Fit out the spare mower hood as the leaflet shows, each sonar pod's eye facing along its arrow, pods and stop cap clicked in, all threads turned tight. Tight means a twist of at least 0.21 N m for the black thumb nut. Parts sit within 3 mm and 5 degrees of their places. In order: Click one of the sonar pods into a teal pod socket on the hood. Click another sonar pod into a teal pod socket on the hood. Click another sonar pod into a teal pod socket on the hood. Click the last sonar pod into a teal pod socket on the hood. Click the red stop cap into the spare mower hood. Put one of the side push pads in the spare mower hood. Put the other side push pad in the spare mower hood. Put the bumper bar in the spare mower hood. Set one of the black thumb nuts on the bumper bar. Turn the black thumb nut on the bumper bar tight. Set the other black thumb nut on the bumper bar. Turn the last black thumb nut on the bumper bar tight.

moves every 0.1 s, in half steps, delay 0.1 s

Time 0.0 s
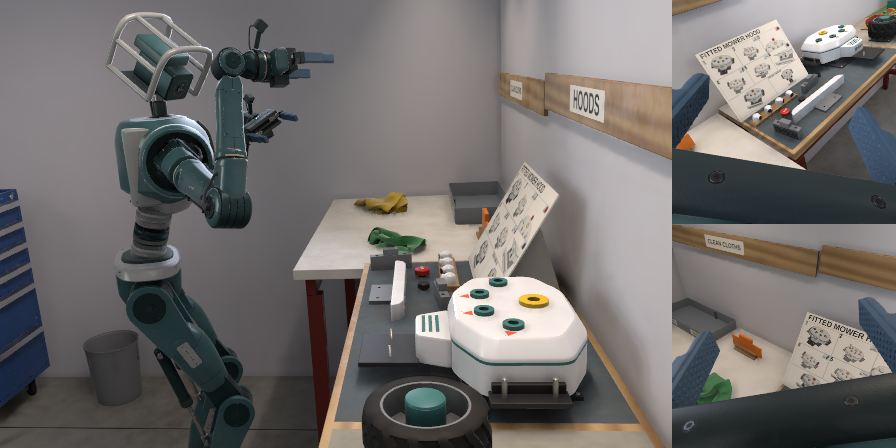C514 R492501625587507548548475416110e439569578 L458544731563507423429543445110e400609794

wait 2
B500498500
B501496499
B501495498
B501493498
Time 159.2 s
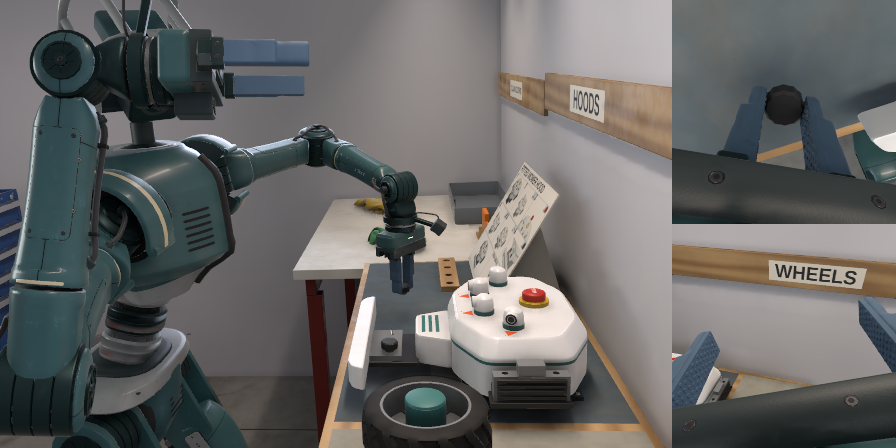C514 R493501410599507509511475404110e426569388 L528617569500600500436500424028e486547631

L477488434500464502500
L477488436500464500500
L479486436500462500500
L479486436500462500500
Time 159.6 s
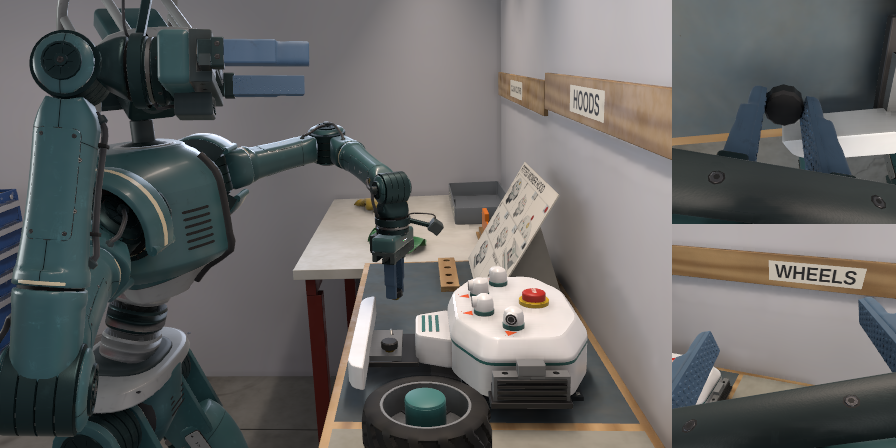C514 R493501410599507509511475404110e427570388 L523614555500600500459500409028e492545623

L477488436500462500500
L477488434500462500500
L477488434500462500500
L477492436500462502500e524486443
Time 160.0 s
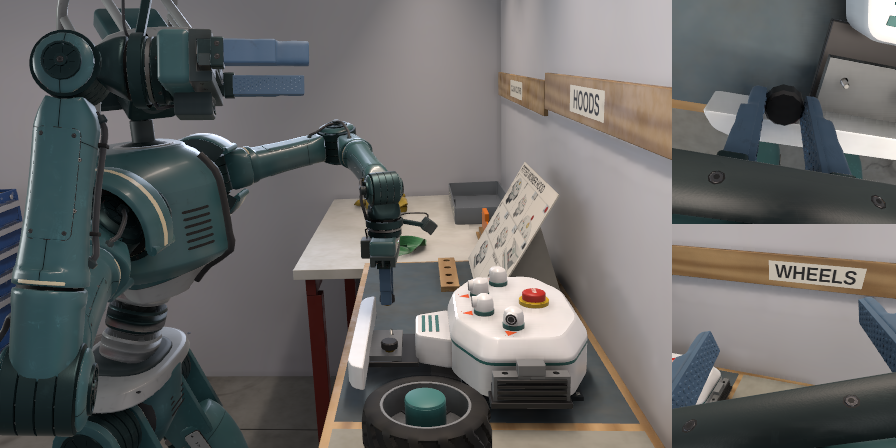C514 R493501410599507509511475404110e427570388 L518611540500600500487500401028e498544613

L480498440500466502500
L485508455500476500500
L491516475500486500500
L497512490500492500500
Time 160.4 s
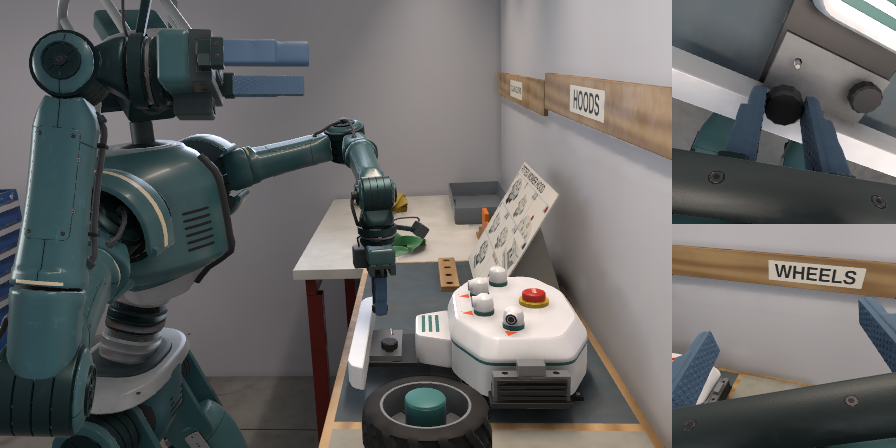C514 R493501410599507509511475404110e426569388 L514612529500600500509500400028e503542602

L500504498
hold
hold
hold
L506506499
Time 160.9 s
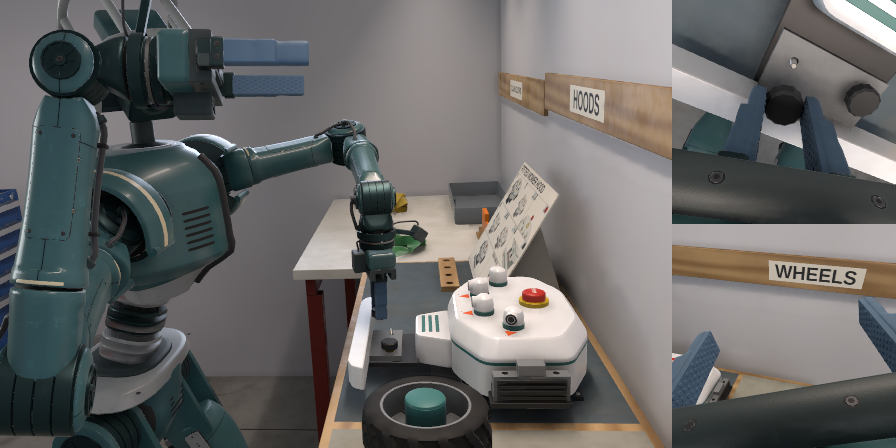C514 R493501410599507509511475404110e426569388 L514613528500600500512500401028e504543601

L514510499
L520514498
L522516500
L516518500
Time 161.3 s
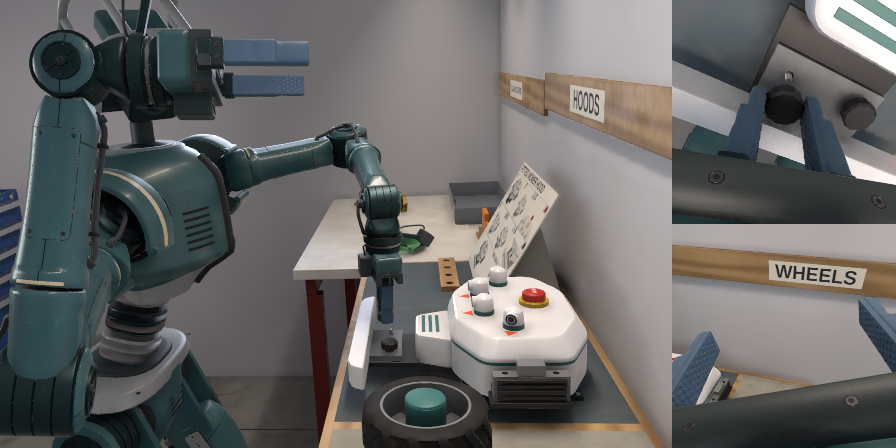C514 R493501410599507509511475404110e426569388 L517615528500600500512500401028e504544600

L508518499500502498500
L502516500500514498500
L500512500500526500500
L500510500500526500500
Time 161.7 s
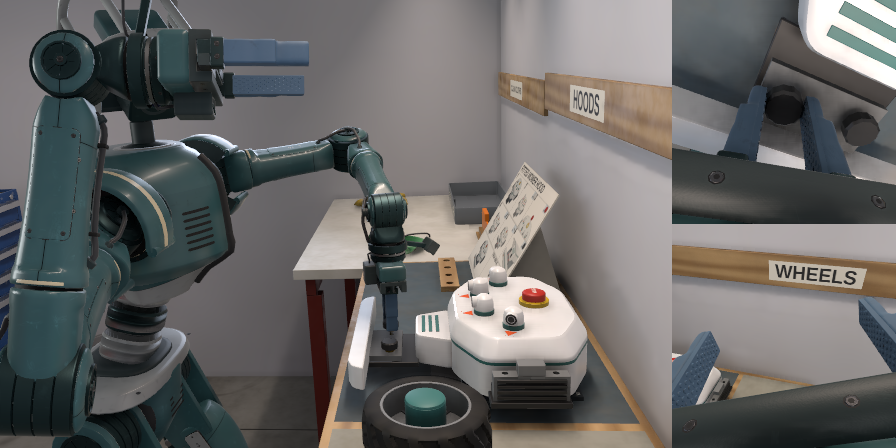C514 R493501410599507509511475404110e426569388 L519619528500600500504500400028e504546599

L500508500500528500500
L500506500500554500500
L500506500498582500500
L500506500498598500500
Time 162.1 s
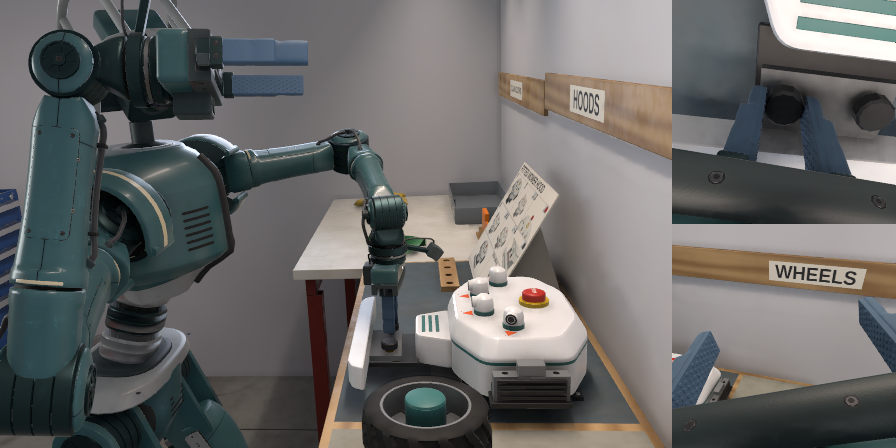C514 R493501410599507509511475404110e426569388 L519620528500600500470500405028e505547599

L500506500498606500500e500500500
L500504500498608500500
L500504500498608500500
L500504500498608502500
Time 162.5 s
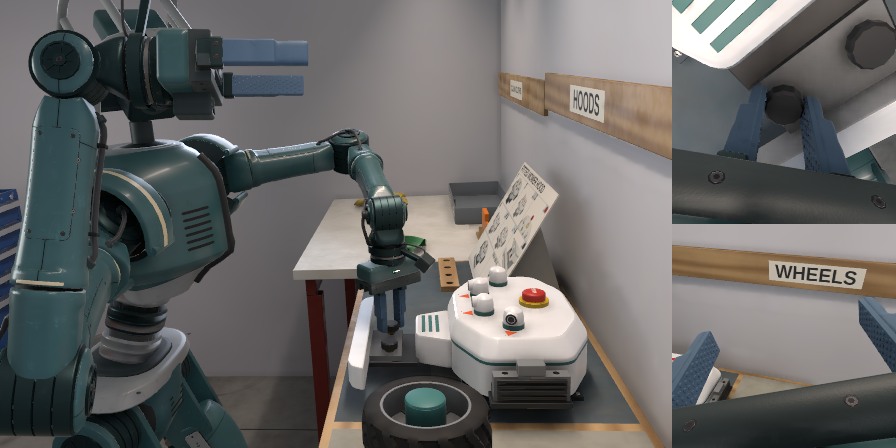C514 R493501410599507509511475404110e426570388 L519620528501600501410501455028e505547599

L500504500496610502500
L500504500496610502500e500502500
L500504500498608502500
L500504500498608502500
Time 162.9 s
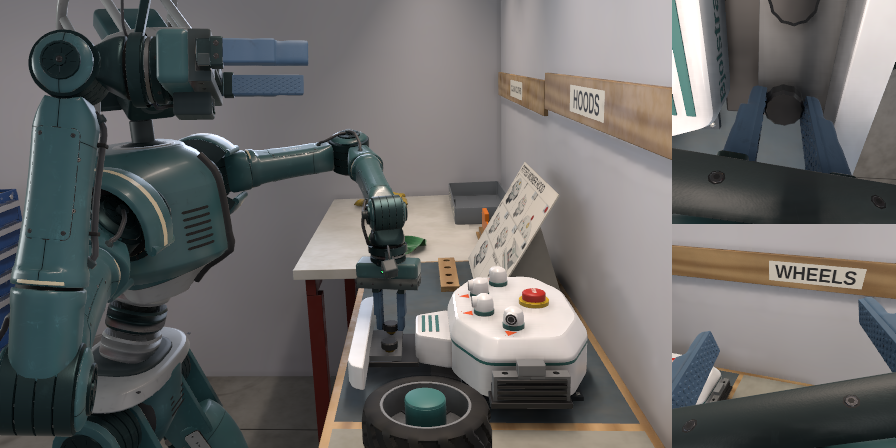C514 R493501410599507509511475404110e427570388 L519620528501600500407501536028e505548599

L500504500498610502500
L500504500498608502500
L500504500498608502500e500500500
L500504500498610502500
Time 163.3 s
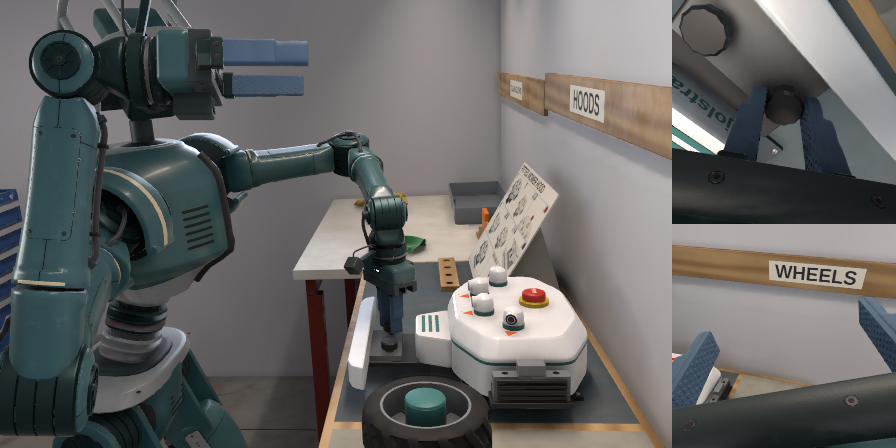C514 R493501410599507509511475404110e427570388 L519620528501600500463500593028e505549599

L500504500498610500500
L500504500498608500500
L500504500498608502500
L500504500498608502500e500502500
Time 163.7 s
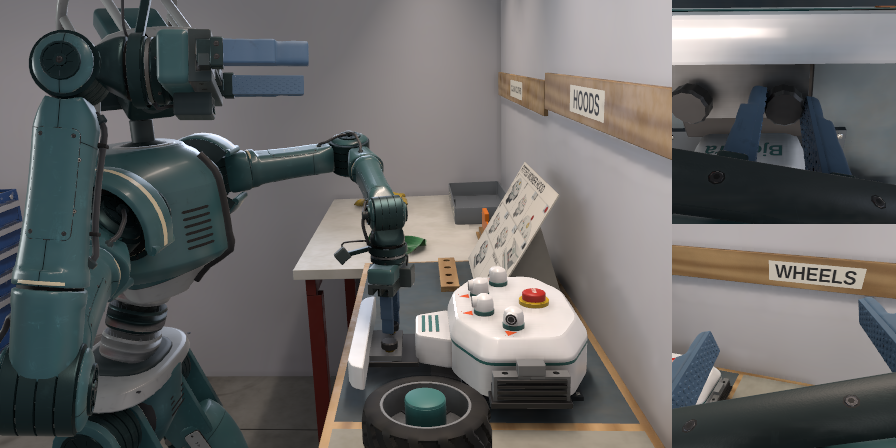C514 R493501410599507509511475404110e427570388 L519620528501600501544499590028e505549599

L500504500496604502500
L500504500496582502500
L500504500498554502500
L500504500498528502500
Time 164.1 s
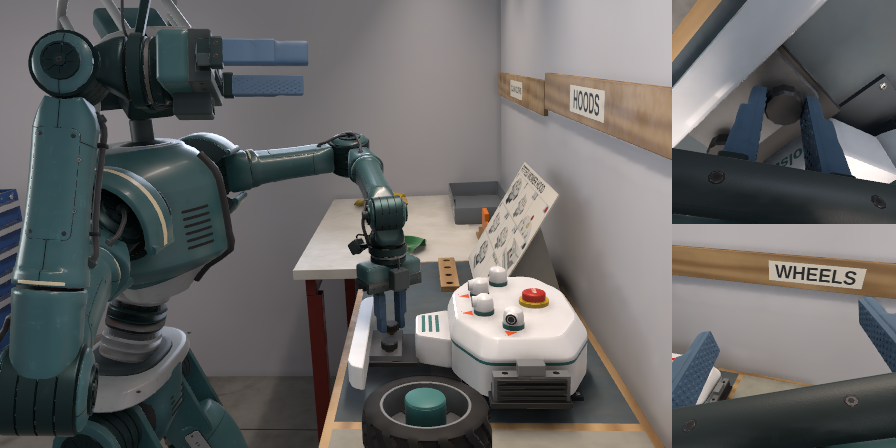C514 R493501410599507509511475404110e427570388 L519620527501600501591499542028e505549599

hold
hold
L500504500498500502510
L500504500498500502509
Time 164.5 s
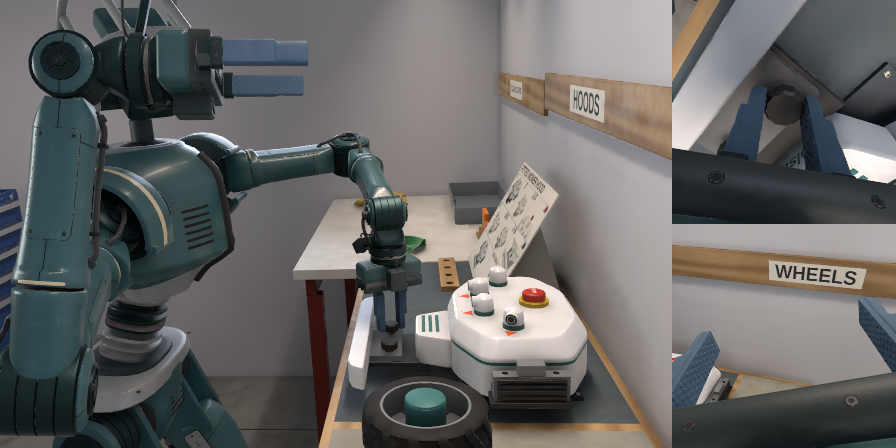C514 R493501410599507509511475404110e427570388 L519620527501600501594499534028e505549599

hold
hold
L500498500500492500500
L500498500500454500500e500492498
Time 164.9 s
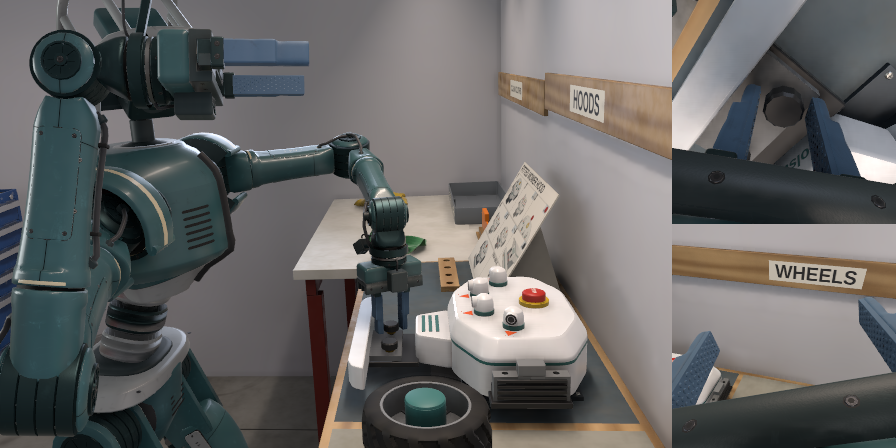C514 R493501410599507509511475404110e427570388 L519621528500600500594500535037e505550600

L500500500502412500500
L500500500502394500500
L500500500502392500500
L500500500500392500500
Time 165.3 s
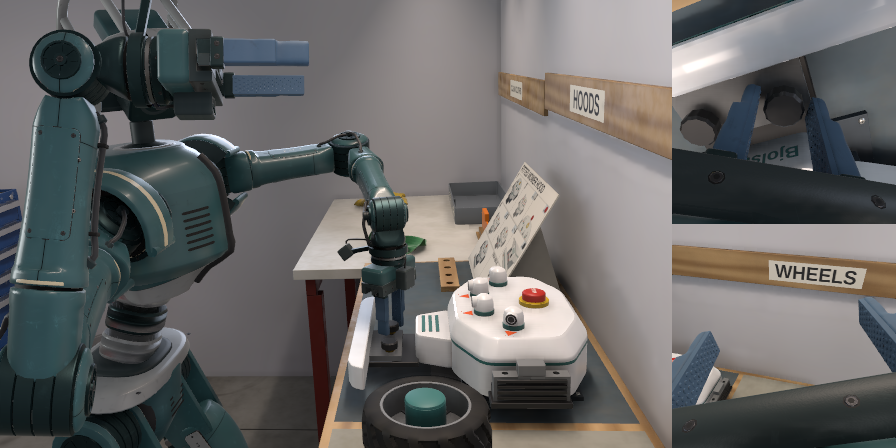C514 R493501410599507509511475404110e426569388 L519620528500600500553500585037e505549599

L500500500500392500500
L500500500502392500500e500494500
L500500500502392500500
L500500500502392500500
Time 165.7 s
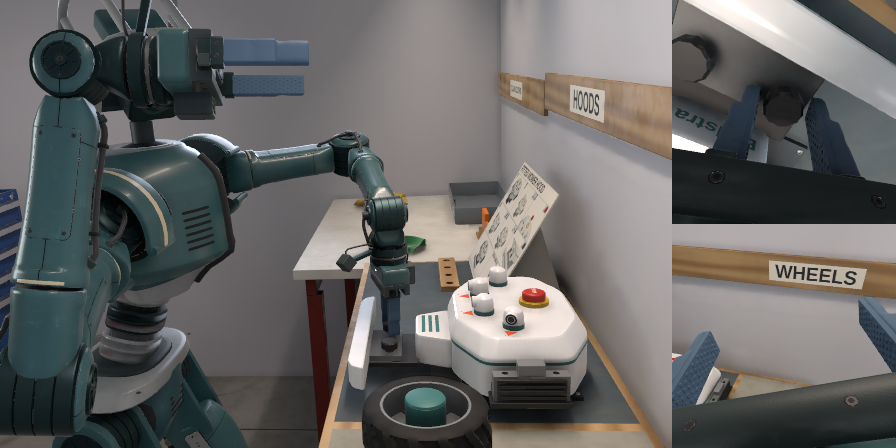C514 R493501410599507509511475404110e426569388 L519620528500600500474500597037e505549600

L500500500500390500500
L500500500500392500500e500494498
L500500500502392500500
L500500500502392500500
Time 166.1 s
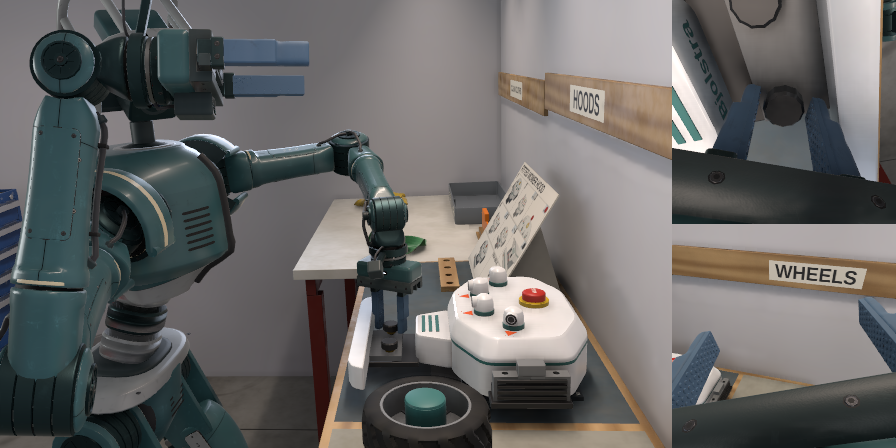C514 R493501410599507509511475404110e426570388 L519620528500600500411500546037e505548600

L500500500500392500500
L500500500500392500500
L500500500502392502500
L500500500502392502500
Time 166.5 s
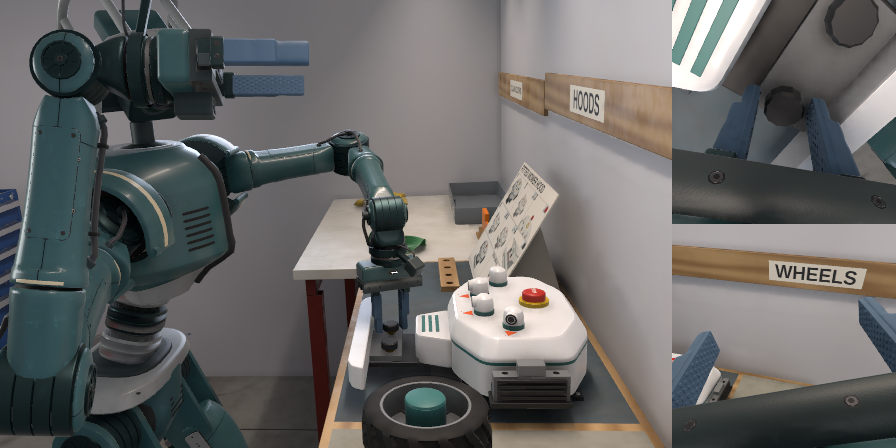C514 R493501410599507509511475404110e426569388 L519620528500600500406500465037e505548600

L500500500502392500500e500494500
L500500500502392500500
L500500500502390500500
L500502500502392500500
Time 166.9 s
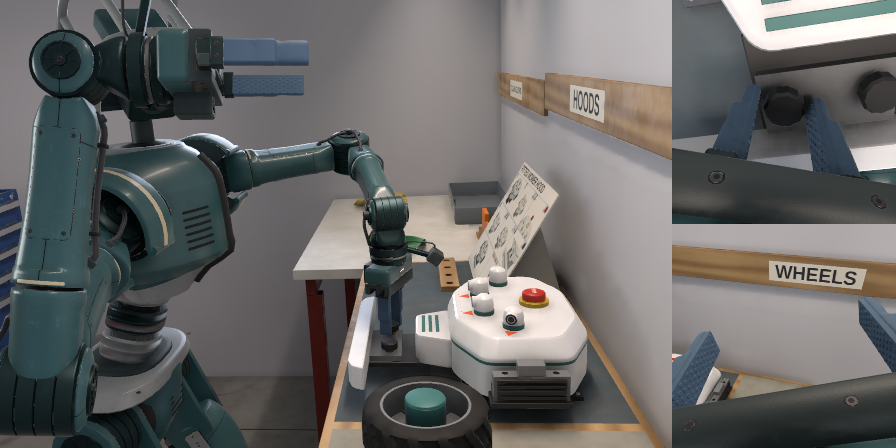C514 R493501410599507509511475404110e427570388 L519620528500600500462500407037e505548599

L500500500502392500500e500494498
L500500500502392500500
L498500500502392500500
L498500500502392500500
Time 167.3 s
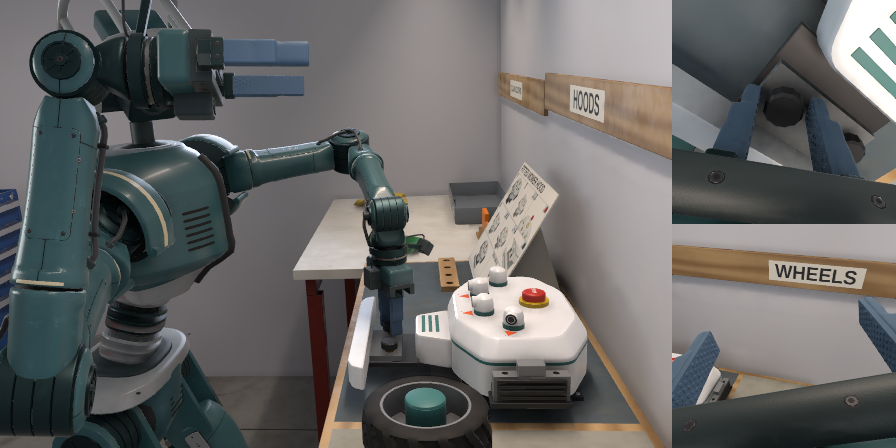C514 R493501410599507509511475404110e426570388 L519620528500600500543500410037e505547599

L500500500502392500500
L500500500500396500500e500492498
L500500500500410500500
L500500500500446500500
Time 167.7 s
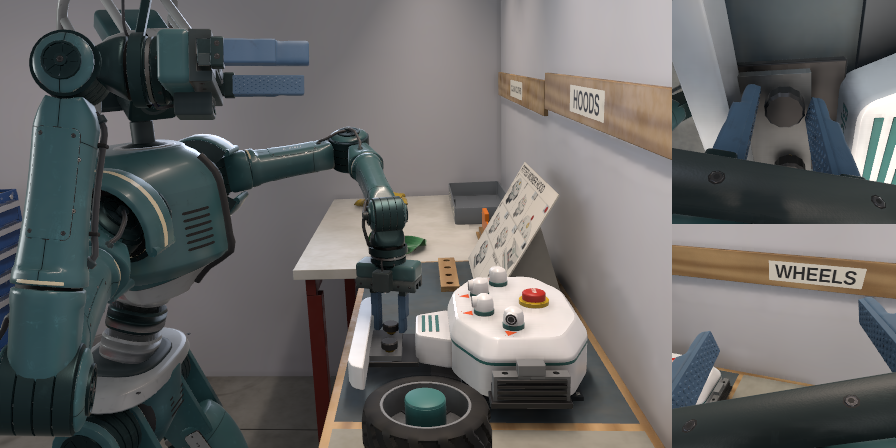C514 R493501410599507509511475404110e426569388 L519620528500600500595500468037e505546599

hold
L500500500500496500500
hold
hold
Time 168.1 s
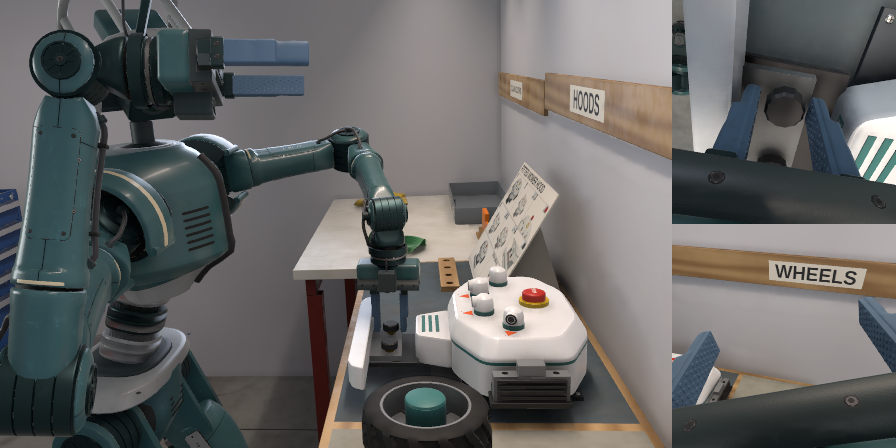C514 R493501410599507509511475404110e426570388 L519620528500600500599500484037e505546599

L502500500500502500463
hold
L500500500
hold
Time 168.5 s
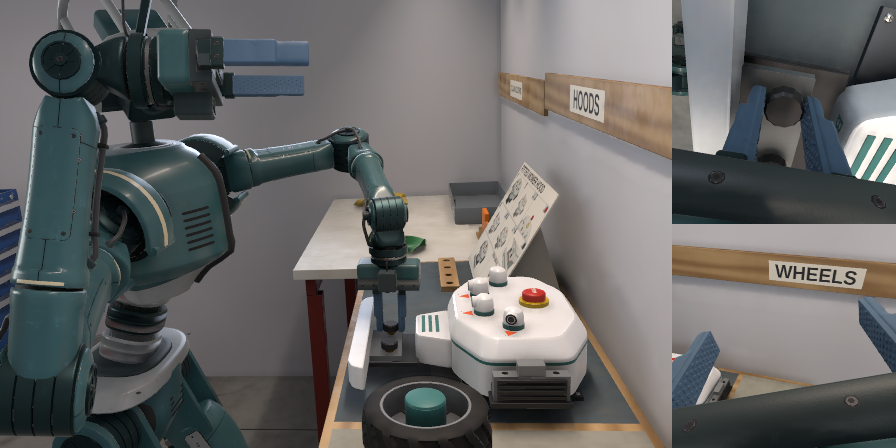C514 R493501410599507509511475404110e426570388 L519620528500600500599500483028e505546599

L500500500500508500500
L500500500500546500500
L500500500500586500500
L500500500498604500500
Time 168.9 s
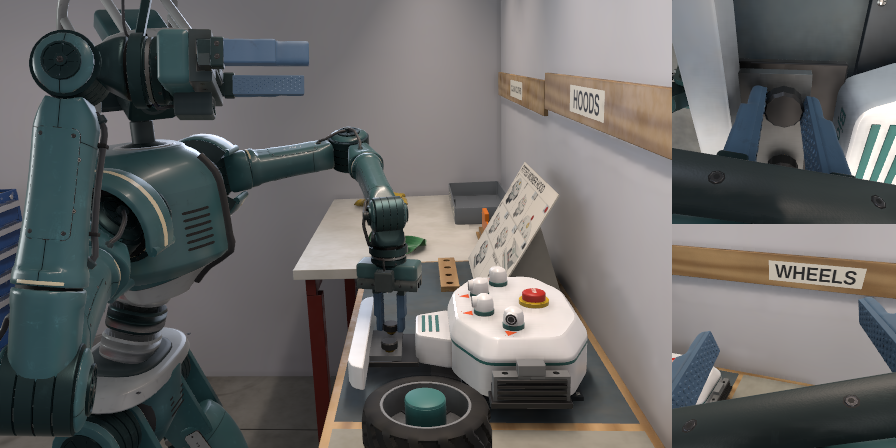C514 R493501410599507509511475404110e426570388 L519620528500600500591500460028e505546599

L500500500498608500500
L500500500498610500500e500498500
L500500500498608500500
L500498500498608500500
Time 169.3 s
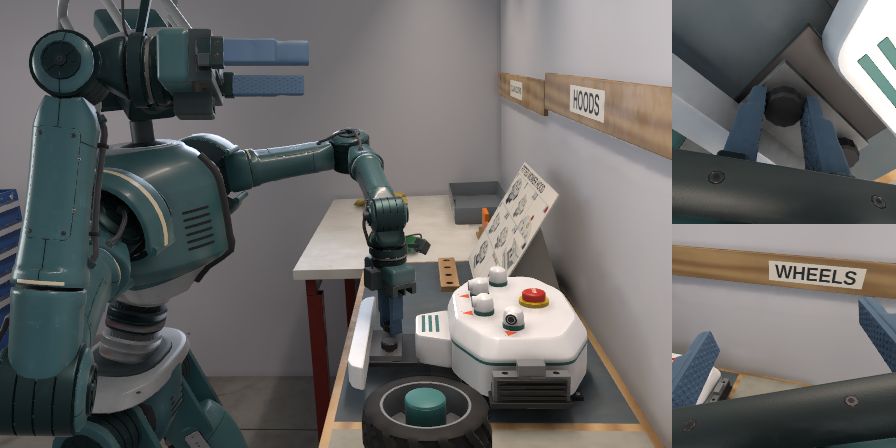C514 R493501410599507509511475404110e426569388 L519620528500600501532501405028e505547599

L500498500496608500500
L500498500496608500500
L500498500496608500500
L500498500496608500500e498498504
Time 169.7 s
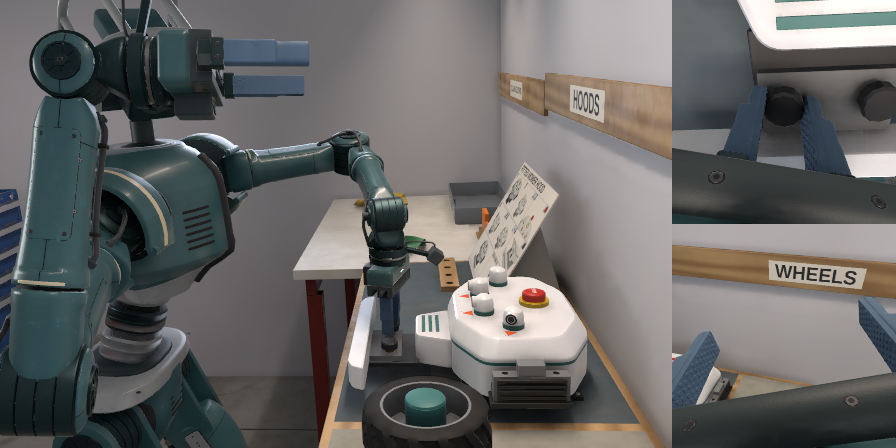C514 R493501410599507509511475404110e427570388 L519620528500600501452501412028e505548599

L500498500496608502500
L500498500496610502500
L500498500496610502500
L500498500498608502500e500498500
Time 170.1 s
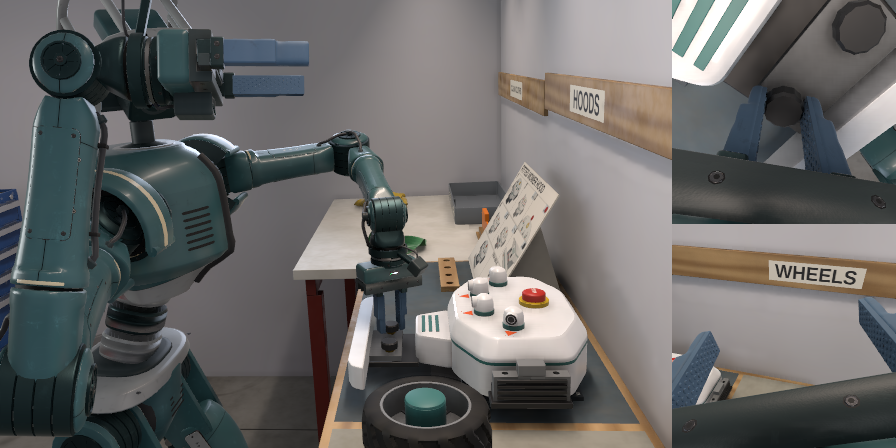C514 R493501410599507509511475404110e426569388 L519620528501600501403501476028e505548599

L500498500498608502500
L500498500498608502500
L500498500498608502500
L500498500498608502500
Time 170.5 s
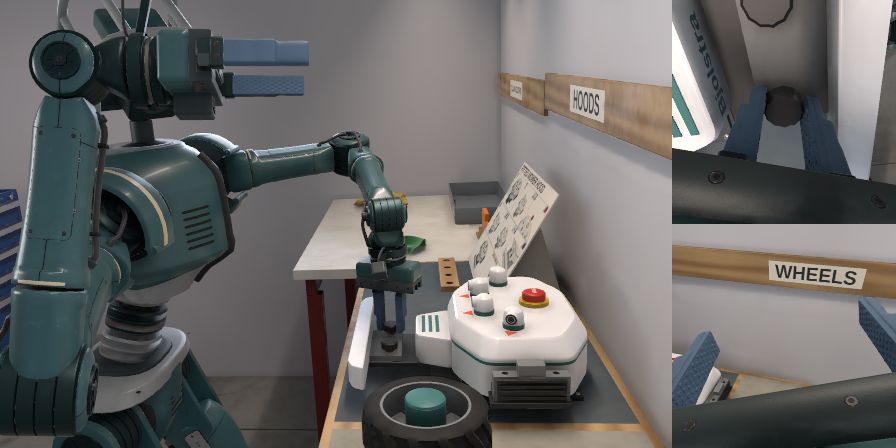C514 R493501410599507509511475404110e427570388 L519621528501600501417500556028e505548599

L500498500498608502500e498494504
L500496500498610502500
L500496500498608502500
L500496500498608500500
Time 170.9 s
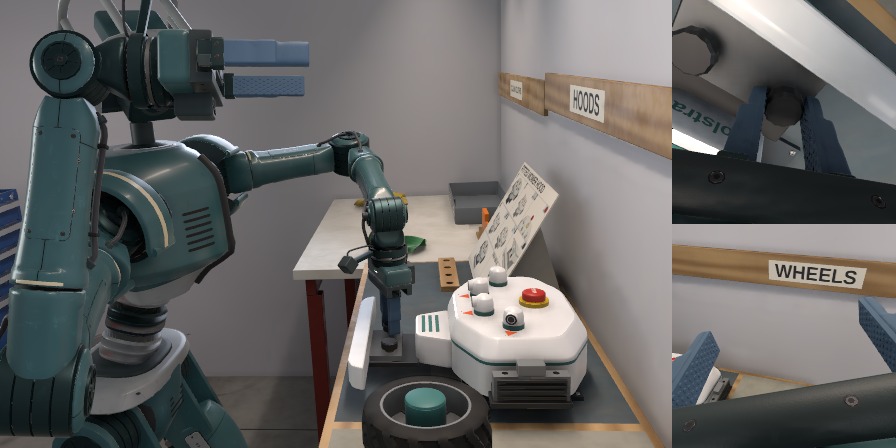C514 R493501410599507509511475404110e426569388 L519621528500600501485500599028e505548599

L500496500498608500500
L500496500498610500500e500498500
L500496500496608500500
L500496500496598502500
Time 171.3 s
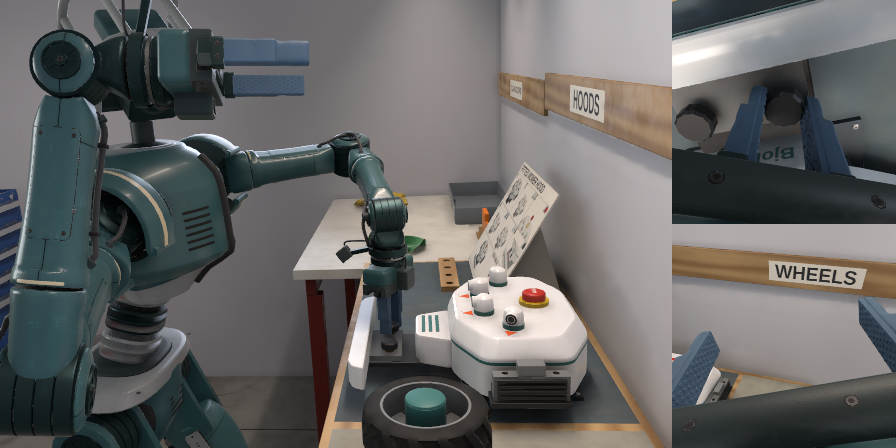C514 R493501410599507509511475404110e426569388 L519621528501600501563499578028e505549599

L500496500498582502500
L500496500498548500500
hold
hold
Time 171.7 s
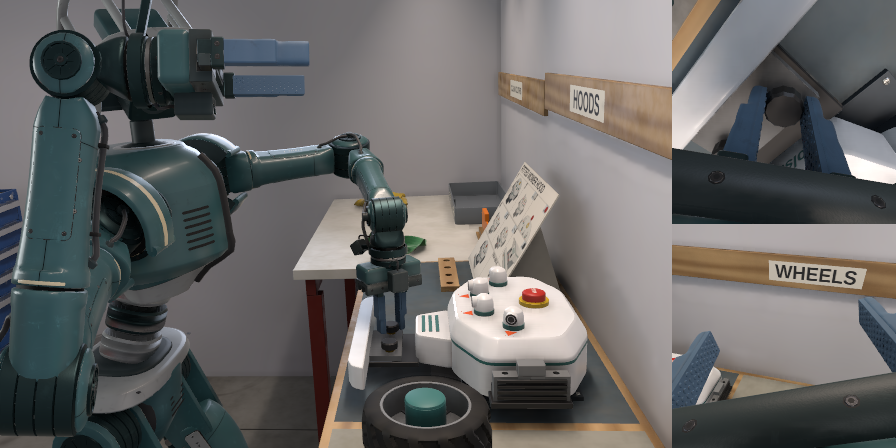C514 R493501410599507509511475404110e427570388 L519621528501600501592499539028e505549599

L500496500498500502510
L500496500498500502509
hold
L498502500500500500500
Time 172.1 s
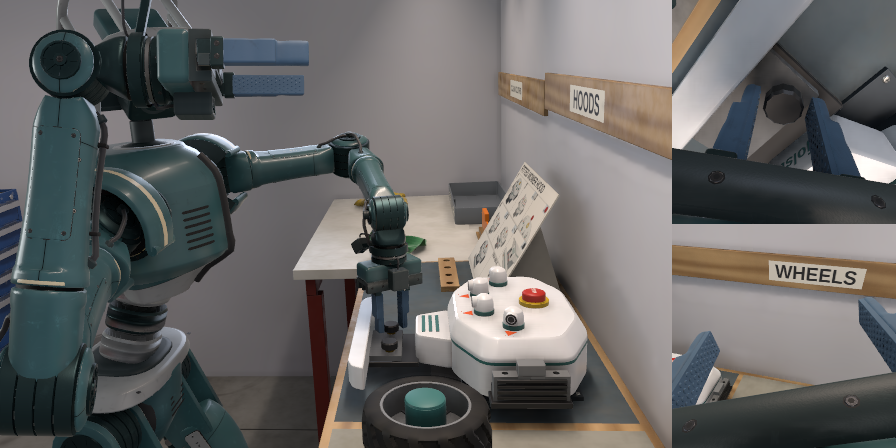C514 R493501410599507509511475404110e427570388 L519620528500600500592500539037e505549600

L498502500500492500500
L500500500500454500500e500496500
L500500500502414500500
L500500500502396500500
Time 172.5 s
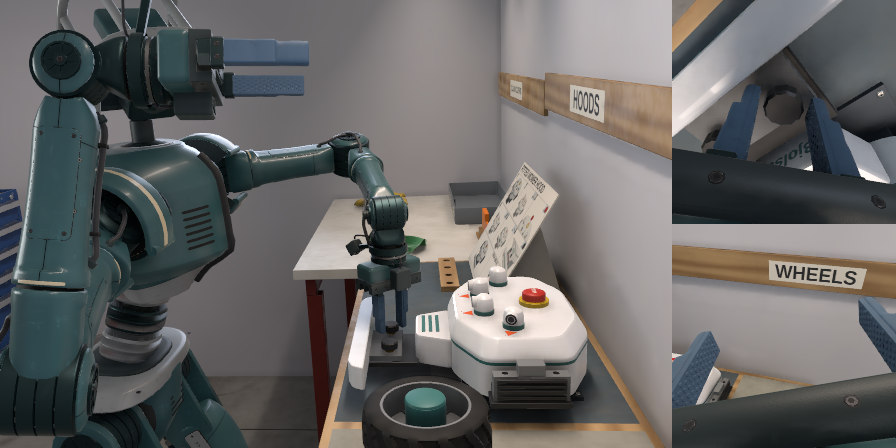C514 R493501410599507509511475404110e427570388 L519620528500600500580500560037e505549600

L500502500502392500500e500498500
L500500500500392500500
L500500500500392500500
L500500500502392502500e500496500
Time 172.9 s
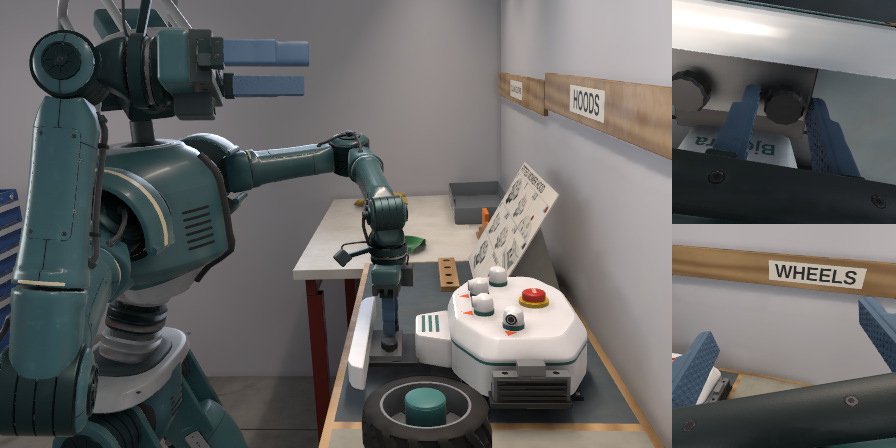C514 R493501410599507509511475404110e427570388 L519620527501600500510500599037e505549600

L500500500502390502500
L500500500502390500500
L500500500502392500500
L500500500500392500500
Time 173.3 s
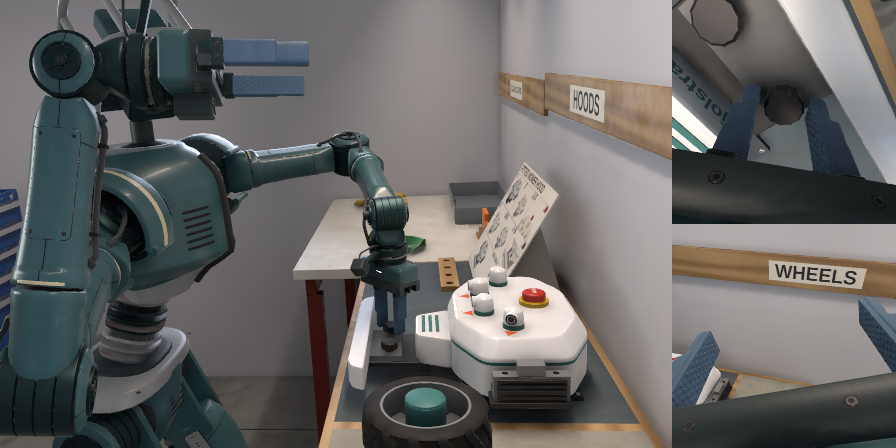C514 R493501410599507509511475404110e427570388 L519620528500600500433500574037e505548599

L500500500500392500500e500492498
L500500500502392500500
L500498500502392500500
L500500500502392500500
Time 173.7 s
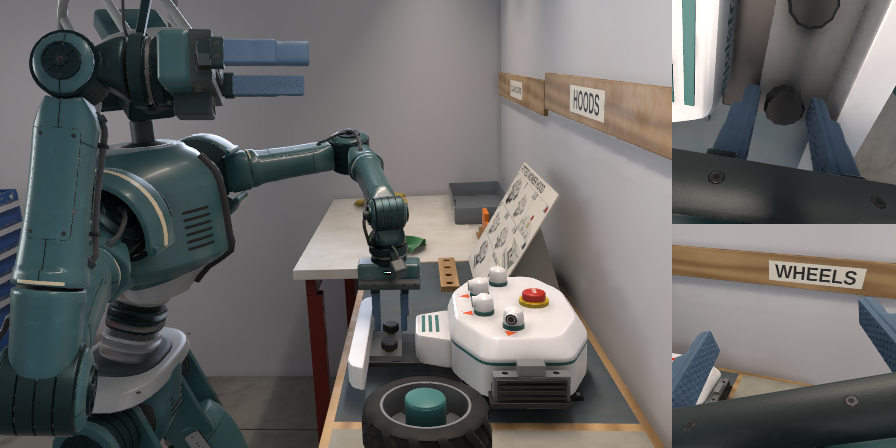C514 R493501410599507509511475404110e427570388 L519620527500600500400500501037e505547599

L500500500502392500500
L500500500502392500500
L500500500502392500500
L500500500502392500500e500496500
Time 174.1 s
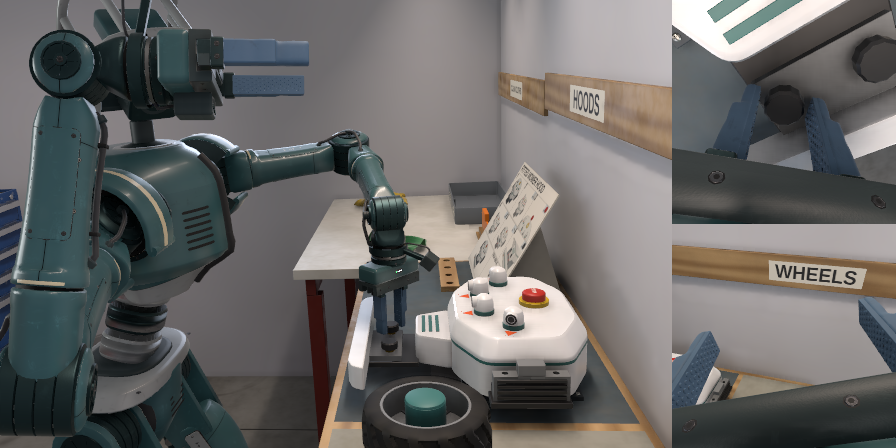C514 R493501410599507509511475404110e427570388 L519620528500600500432500427037e505548599

L500500500500392500500
L500500500500392500500
L500500500502392500500e500492498
L500500500502392500500
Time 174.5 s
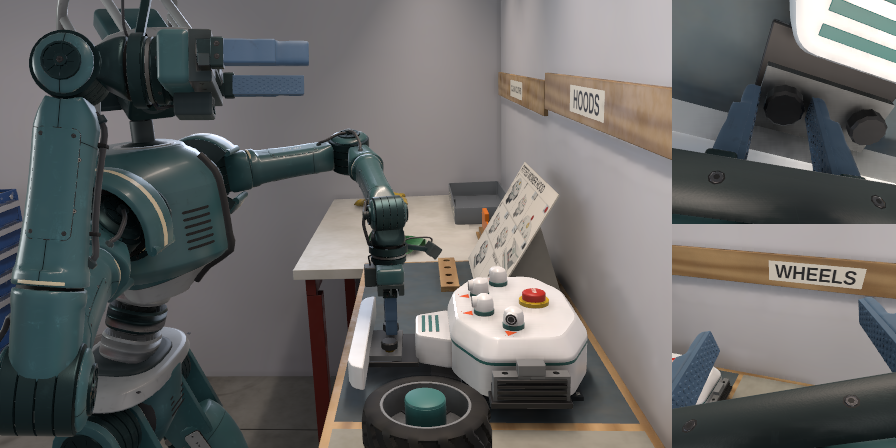C514 R493501410599507509511475404110e427570388 L519620528500600500508500400037e505548600

L498500500502394502500
L500500500502408502500
L500500500502430500500
L500500500500460500500
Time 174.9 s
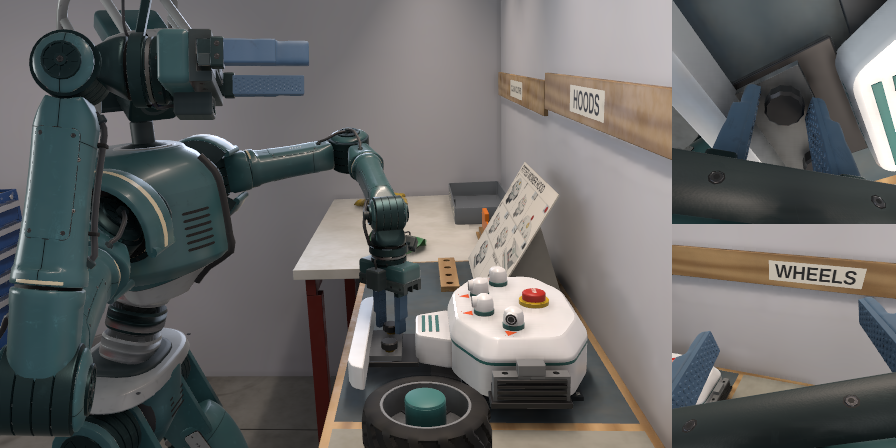C514 R493501410599507509511475404110e426569388 L519620528500600500573500431037e505547599

hold
hold
hold
L500500500500500500463
hold
